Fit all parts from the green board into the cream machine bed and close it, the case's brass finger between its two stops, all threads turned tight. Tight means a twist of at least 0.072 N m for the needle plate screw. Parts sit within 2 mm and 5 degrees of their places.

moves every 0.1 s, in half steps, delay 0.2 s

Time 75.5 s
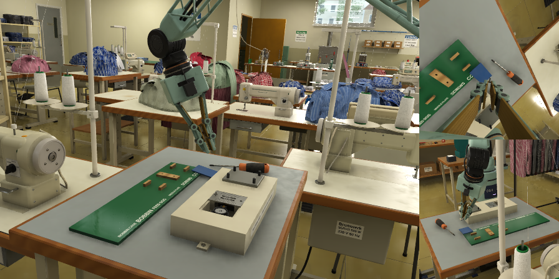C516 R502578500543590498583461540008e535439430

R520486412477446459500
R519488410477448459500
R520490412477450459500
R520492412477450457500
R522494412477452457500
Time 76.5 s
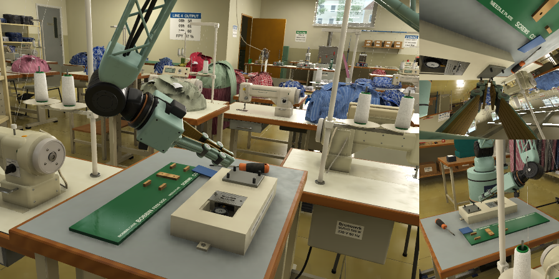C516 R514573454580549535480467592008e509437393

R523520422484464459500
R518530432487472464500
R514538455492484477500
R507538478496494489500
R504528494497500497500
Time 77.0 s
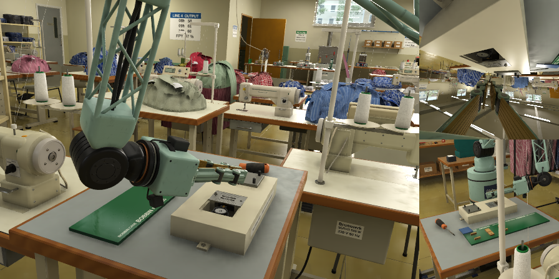C516 R520577433576526559440495580008e496444372

R499516498
hold
R500502500498500501500
hold
hold
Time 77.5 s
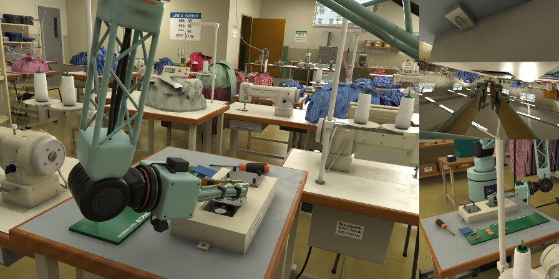C516 R520583430576523561438500578008e491450370

R500502500
R503504501
R503508501
R501510502499500503500
R498508501
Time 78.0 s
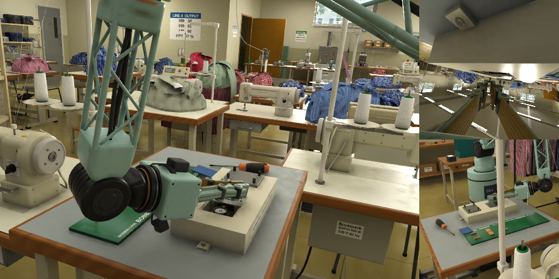C516 R521583430576523561438500578008e491451370

R500506500
hold
hold
hold
R499502498
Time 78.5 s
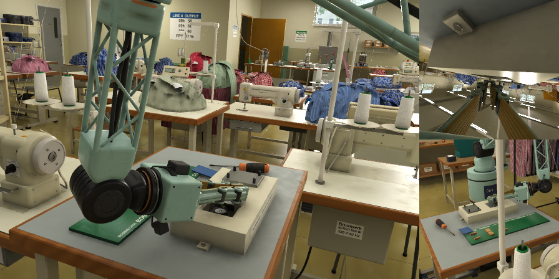C516 R521585431576525561438500578008e491451370

R499506498
R500506500
R500506500
hold
hold
hold
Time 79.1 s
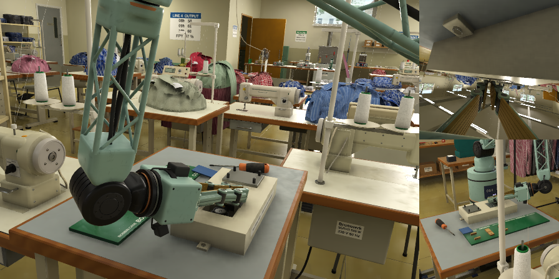C516 R521586430576525560438500578008e490452370

R500500500500500500540
R500500500500500500540
R500500500500500500540
R500500500500500500535
hold
hold
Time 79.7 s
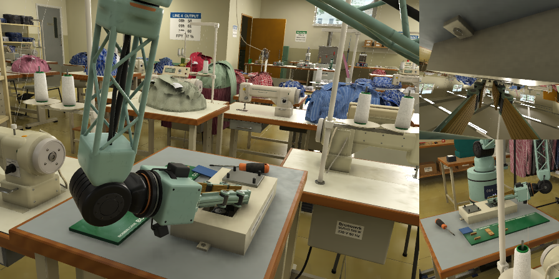C516 R521586430576525561438500578028e490452370

R500498500
R500486500
R501472502500502500500
R501462515498516501500
R502460529496534501500
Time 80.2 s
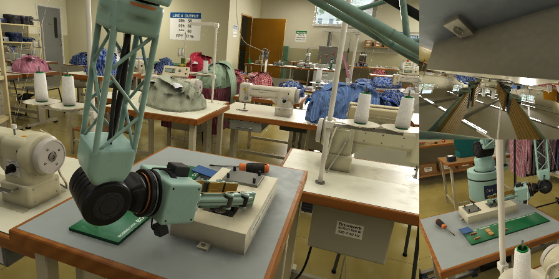C516 R521585430576525561438500578049e491452370

R503470539496550501500
R503478539497560503500
R503486539496566501500
R506490534496568501500
R506494530496570501500
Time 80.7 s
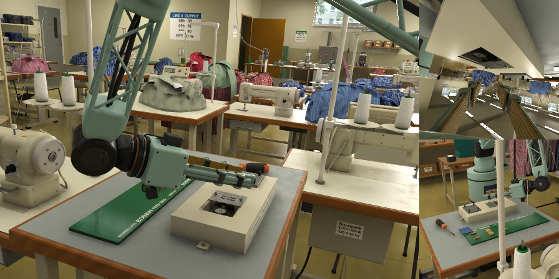C516 R521576437590529533466501594049e498449387

R507492525496572501500
R511494524496576499500
R511494519496578499500
R512496515496580499500
R511496513496582499500
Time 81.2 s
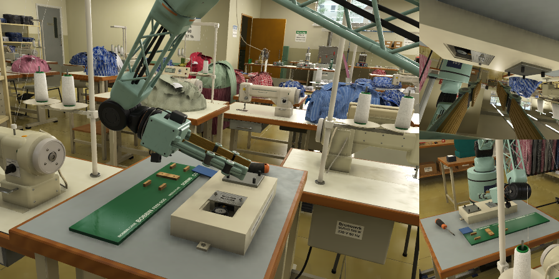C516 R522573444590532471529505596049e510460420

R513498512494582500500
R515498512494582502500
R517496513494582502500
R519498517496584501500
R520500521496584501500
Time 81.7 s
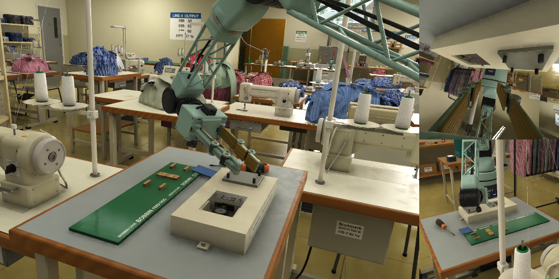C516 R525572448550531419583507555049e535464449

R524500526496584501500
R524500532496582501500
R526502538496580501500
R527502546496580501500
R532504555496580501500
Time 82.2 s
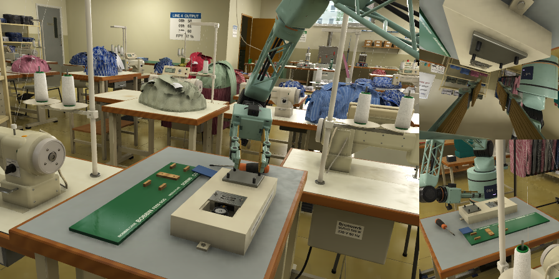C516 R530572453485527405599508487049e571456466

R533506565496578499500
R533506575497576499500
R534508585497574499500
R537510593496572499500
R535514600496566499500
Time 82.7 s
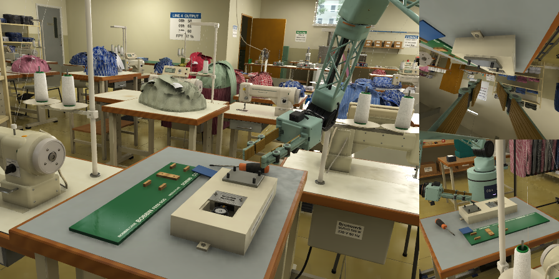C516 R537573468427522435567506426049e607448472

R535516604496564499500
R534520609496560501500
R534522609498556501500
R527530601497548499500
R524534585497540499500
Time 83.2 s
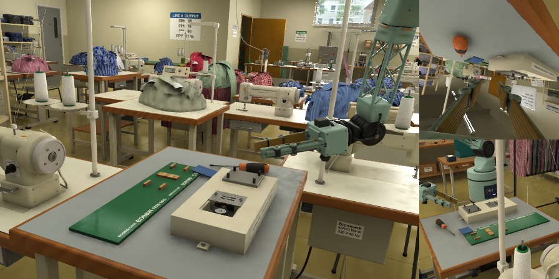C516 R546577494403519485516502401049e628448474

R517540560498528501500
R509540533500518500500
R502528512
R499516503
hold
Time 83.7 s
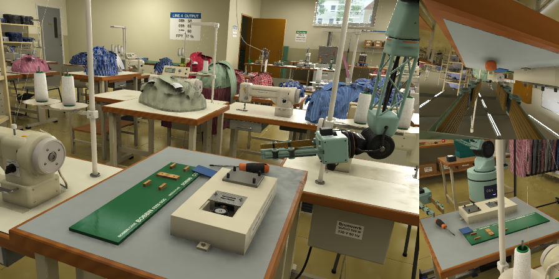C516 R552586514402518512488499401049e633455478

hold
hold
R498508501
R494516502
R484524503
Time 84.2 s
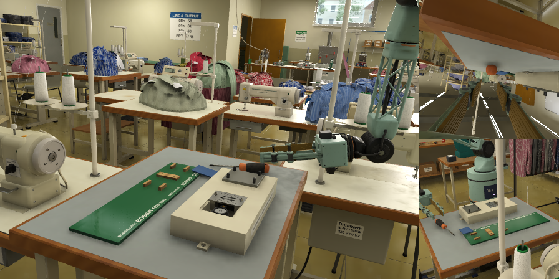C516 R552588514403518514485500401049e633456478

R478528504
R480534503
R485534501
R494528500
R498522501
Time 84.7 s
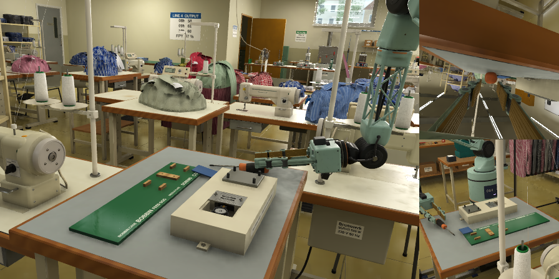C516 R548594515403518514486500401049e630462481

R500512500
R500506500
R500502500
hold
hold
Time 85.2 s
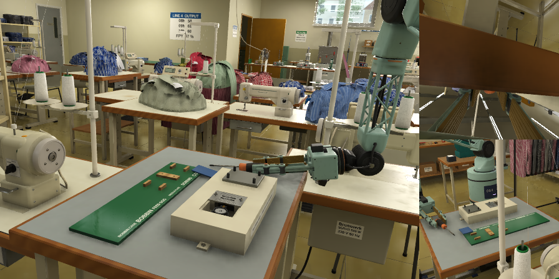C516 R547599515403518514486500401049e629467483

hold
R500500500500500500460
R500500500500500500460
R500500500500500500460
hold
R500500500500500500462
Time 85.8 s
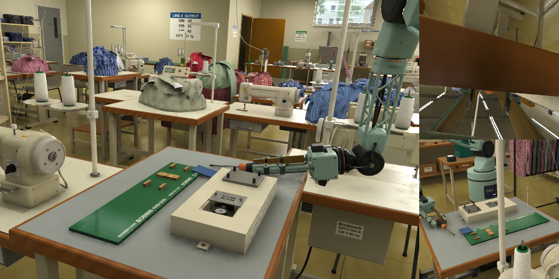C516 R547599515403518514485500401044e629467483

hold
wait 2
R500486500
R499468496502500499500
R493444481509492497500
R487430464517482494500
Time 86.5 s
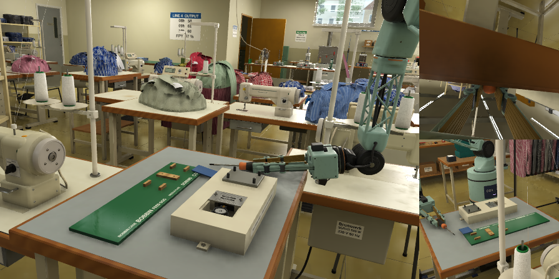C516 R547597515403518514485500401032e629466483

R479430440529470492500
R475438422541460490500
R473446416550452491500
R473450416552448492500
R473454423553446494500
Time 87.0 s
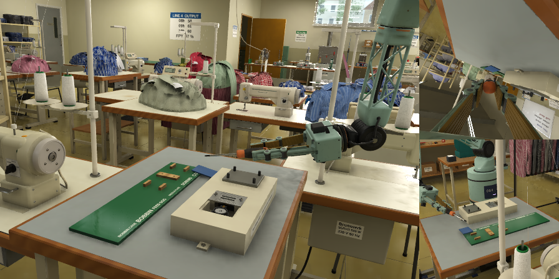C516 R542581500403524499508526404032e626447473

R474456426553444494500
R479460433554442498500
R478462438553442500500
R480462443553440505500
R481464445553440507500
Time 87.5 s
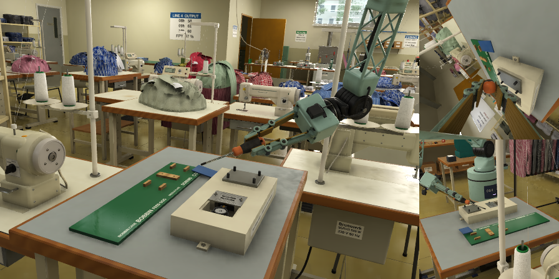C516 R536569481413537469549566443032e616430461

R483466453554440509500
R487468456552438509500
R488468460550438510500
R487470464549436512500
R488470466547436513500
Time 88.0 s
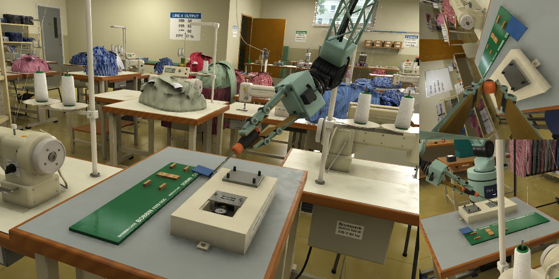C516 R531560468433553449556582511032e604418449

R489472468545434514500
R491472469544434516500
R493474473542434517500
R493474473540434518500
R493476473539432516500
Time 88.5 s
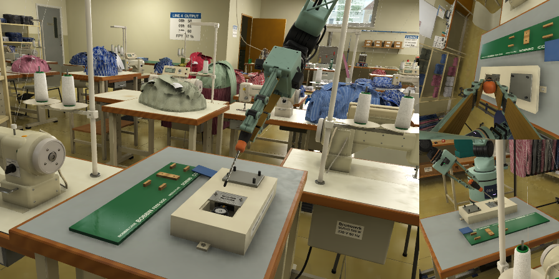C516 R529552459457570443520569570032e593407434

R493476473537432515500
R494476472535430515500
R494478472533430516500
R494480472533430516500
R494480470532428514500
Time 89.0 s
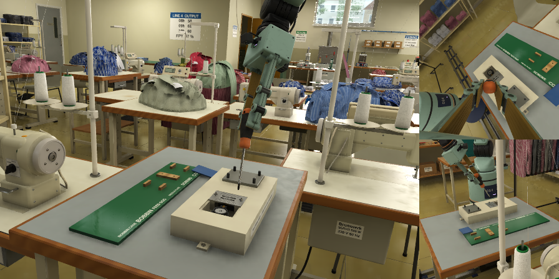C516 R527546452480584450459539583032e586397417

R495482468530428513500
R494482466530428513500
R494484464527428512500
R493486462527428510500
R492492460526428508500
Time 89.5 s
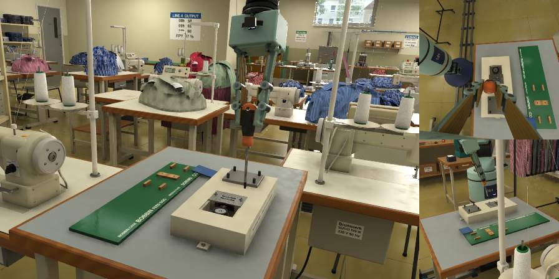C516 R526541443496595468411511544032e583387398

R494498460524432507500
R494504464522442507500
R495516474515460505500
R498524482507476502500
R497522492501488502500
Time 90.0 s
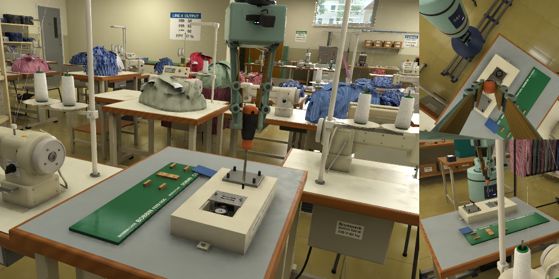C516 R524541434502600491401500486032e584380379

R499512498
hold
hold
hold
R500502500502500499500
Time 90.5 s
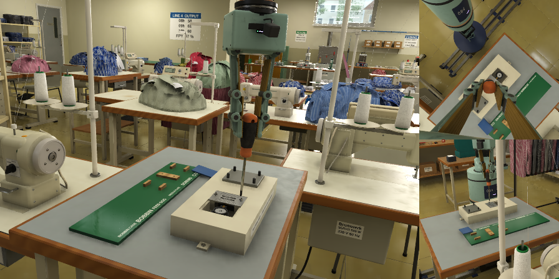C516 R524545432501600492402500478032e583380378

R502506499
R501508497
R500508500
R500508500
R500508500
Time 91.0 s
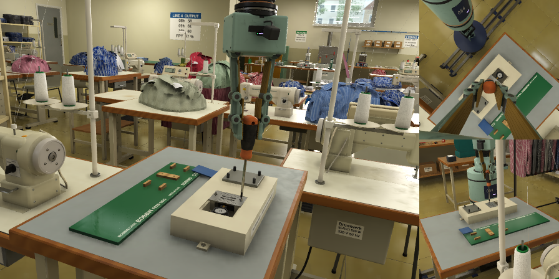C516 R524546432502600493402500478032e583380378

hold
R500504500502502499500
R500504500502508499500
R500506500504518501500
R500506500509534501500
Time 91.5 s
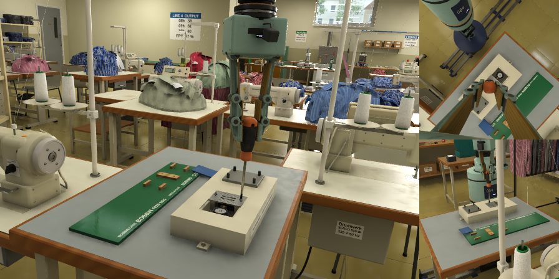C516 R524547432502600493402501479032e582380378

R500506500513550502500
R501506504511564500500
R500506506506576500500
R498506507502582499500
R499504504502582499500
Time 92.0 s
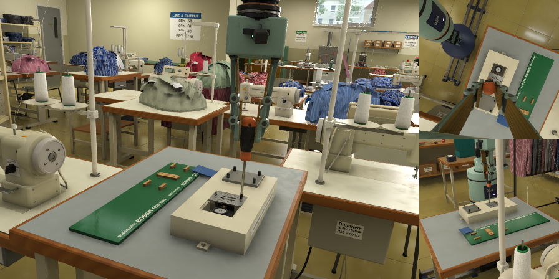C516 R524547432500600499402500522033e584379375

R501504502504582499500
R501504502504584499500
R501504502504584499500
R501504502502582499500
R500502500502582499500
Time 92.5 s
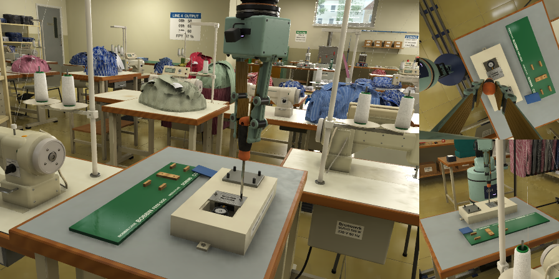C516 R524547432500600499446501584032e584379375

R500502500502582499500
R500502500502582499500
R501502502500582500500
R500502500500582500500
R500502500501582497500
